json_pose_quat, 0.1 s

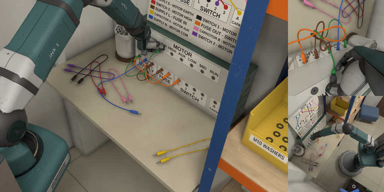R 746 -182 984, 48 -70 -53, 38 71 -59, 8, tips 19 30 106, 18 63 107, 6 44 69. Base. Camera -258 -393 1717, 69 19 -70, 27 -96 1
{"arm": {"position": [0.746, -0.182, 0.984], "rotation": [0.313, 0.085, 0.870, -0.370], "gripper": 0.008, "thumb": [0.019, 0.030, 0.106], "index": [0.018, 0.063, 0.107], "middle": [0.006, 0.044, 0.069]}, "base": [0.000, 0.000, 0.000]}

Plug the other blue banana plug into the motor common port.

{"arm": {"position": [0.732, -0.164, 0.997], "rotation": [0.318, 0.074, 0.871, -0.366], "thumb": [0.018, 0.030, 0.106], "index": [0.018, 0.064, 0.107], "middle": [0.006, 0.044, 0.074]}}
